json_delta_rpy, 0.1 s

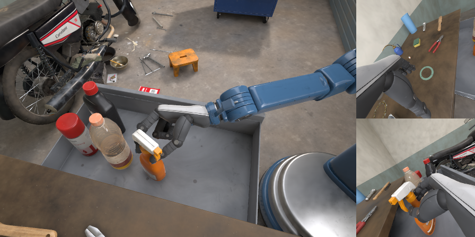R 749 -413 140, 86 31 -41, 38 -92 9, 27, tips 23 45 176, 33 90 177, 9 96 177, -15 61 79, -31 60 72. L 643 -13 280, 0 0 -100, -100 0 0, 136, tips 21 16 175, 30 -149 177, 6 -149 178, -18 -150 173, -40 -147 146. Camera 784 -156 640, -26 -51 -82, -86 50 -4

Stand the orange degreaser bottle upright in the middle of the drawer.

{"right": {"position": {"x": -6.3, "y": -2.0, "z": 1.2}, "grip": 0.28, "thumb": {"thumb_x": 0.0, "thumb_y": -8.5, "thumb_z": 0.2}, "index": {"index_x": 0.1, "index_y": 5.3, "index_z": 0.1}, "middle": {"middle_x": 0.1, "middle_y": 4.5, "middle_z": 0.2}, "ring": {"ring_x": 0.4, "ring_y": -2.5, "ring_z": 3.4}, "little": {"little_x": -0.2, "little_y": -1.0, "little_z": 2.5}}, "left": {"position": {"x": 0.3, "y": -0.1, "z": -0.2}}}
